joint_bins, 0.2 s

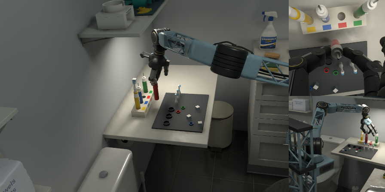R joints -48 66 -80 79 72 72 49, 898 127 1014, 26 0 -97, 18 -98 5, 21, tips 0 -23 176, 30 97 175, 0 21 178, -30 97 175. Torso joints 471. Base. Camera 35 1268 1800, 55 -65 -52, -81 -58 -12

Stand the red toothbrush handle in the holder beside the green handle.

137 139 121 103 126 136 188 10 128 128 128 128 127 128 128 128 128 128 128 128 129 128 128 128
